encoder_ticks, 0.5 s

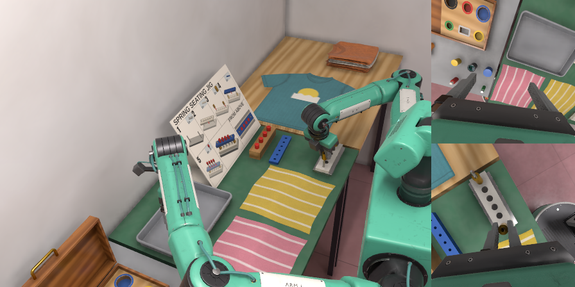R joints 103 90 -102 139 -94 110 -14, 315 -450 86, -17 -30 -94, -88 48 1, 18. L joints 112 25 -93 83 109 -98 59, 624 99 260, 0 0 -100, 0 -100 0, 110. Torso joints 478. Base. Camera 171 901 1200, 30 -73 -62, -94 -33 -6
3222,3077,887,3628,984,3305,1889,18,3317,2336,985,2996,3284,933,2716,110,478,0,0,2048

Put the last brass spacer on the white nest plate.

3166,3076,854,3625,918,3244,1894,0,3317,2336,985,2996,3284,933,2716,110,478,0,0,2048
